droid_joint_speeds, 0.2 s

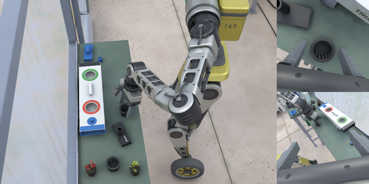R joints 38 42 -4 138 -78 85 -2, 319 -98 1195, 18 86 -48, 97 -24 -6, 110. L joints 66 77 -92 133 -127 75 91, 334 307 901, 22 12 -97, 47 -88 0, 70. Torso joints 467. Base. Camera 241 1088 1971, 3 -63 -78, -100 -5 0

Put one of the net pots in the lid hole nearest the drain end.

[0.00, 0.00, 0.00, 0.00, 0.00, 0.00, 0.00, 0.00, 0.00, 0.00, 0.00, 0.00, 0.00, 0.00, 0.00, 0.55, 0.000, 0.000, 0.000, 0.00]
